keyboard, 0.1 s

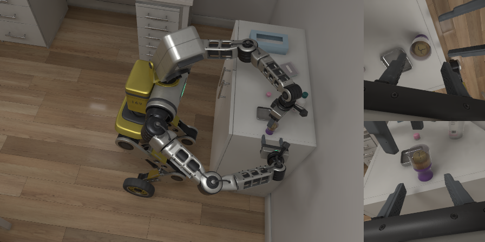R 497 1244 662, 16 39 91, 98 0 -17, 70. L 497 1178 726, -1 100 0, -69 0 -73, 64. Base. Camera 1289, 6 86 51, 100 -7 0

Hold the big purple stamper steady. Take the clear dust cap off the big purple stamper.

L> d2 f1
